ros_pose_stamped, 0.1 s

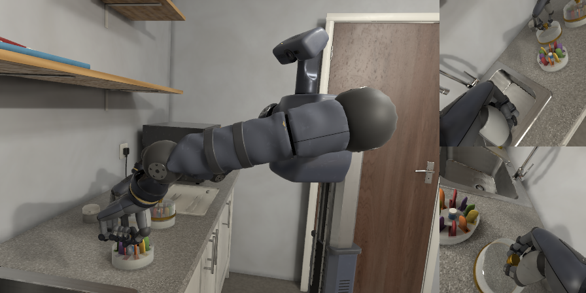R 636 -89 84, 0 0 -100, 87 50 0, 13, tips 16 33 124, 21 61 125, 4 62 125, -13 56 121, -28 58 109. L 565 338 173, -1 0 -100, -76 65 1, 0, tips 21 -44 80, 17 -48 124, 6 -44 74, -10 -40 66, -23 -38 60. Base. Camera 491 898 463, -17 -98 -13, -98 17 5
right_pose: {position: {x: 0.6362, y: -0.0885, z: 0.0836}, orientation: {x: -0.502, y: -0.865, z: 0.000, w: 0.001}}
right_gripper: {position: 0.0132}
right_thumb: {thumb_x: 0.0159, thumb_y: 0.0332, thumb_z: 0.1238}
right_index: {index_x: 0.0207, index_y: 0.0606, index_z: 0.1252}
right_middle: {middle_x: 0.0037, middle_y: 0.0621, middle_z: 0.1251}
right_ring: {ring_x: -0.0127, ring_y: 0.0562, ring_z: 0.1211}
right_little: {little_x: -0.0278, little_y: 0.0577, little_z: 0.1093}
left_pose: {position: {x: 0.5653, y: 0.3378, z: 0.1728}, orientation: {x: 0.419, y: -0.908, z: -0.002, w: 0.005}}
left_gripper: {position: 0.0000}
left_thumb: {thumb_x: 0.0211, thumb_y: -0.0443, thumb_z: 0.0804}
left_index: {index_x: 0.0172, index_y: -0.0482, index_z: 0.1243}
left_middle: {middle_x: 0.0062, middle_y: -0.0437, middle_z: 0.0742}
left_ring: {ring_x: -0.0100, ring_y: -0.0404, ring_z: 0.0661}
left_little: {little_x: -0.0225, little_y: -0.0385, little_z: 0.0597}
base: {forward: 0.0000, left: 0.0000, turn_left: 0.000}

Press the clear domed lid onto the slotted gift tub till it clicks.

right_pose: {position: {x: 0.6346, y: -0.0837, z: 0.1140}, orientation: {x: -0.500, y: -0.866, z: 0.000, w: 0.001}}
right_gripper: {position: 0.0000}
right_thumb: {thumb_x: 0.0161, thumb_y: 0.0499, thumb_z: 0.1177}
right_index: {index_x: 0.0200, index_y: 0.0493, index_z: 0.1211}
right_middle: {middle_x: 0.0043, middle_y: 0.0553, middle_z: 0.1221}
right_ring: {ring_x: -0.0127, ring_y: 0.0563, ring_z: 0.1211}
right_little: {little_x: -0.0277, little_y: 0.0582, little_z: 0.1093}
left_pose: {position: {x: 0.5651, y: 0.3379, z: 0.1728}, orientation: {x: 0.419, y: -0.908, z: -0.002, w: 0.005}}
left_thumb: {thumb_x: 0.0215, thumb_y: -0.0441, thumb_z: 0.0800}
left_index: {index_x: 0.0172, index_y: -0.0481, index_z: 0.1244}
left_middle: {middle_x: 0.0062, middle_y: -0.0434, middle_z: 0.0744}
left_ring: {ring_x: -0.0101, ring_y: -0.0398, ring_z: 0.0664}
left_little: {little_x: -0.0225, little_y: -0.0385, little_z: 0.0596}
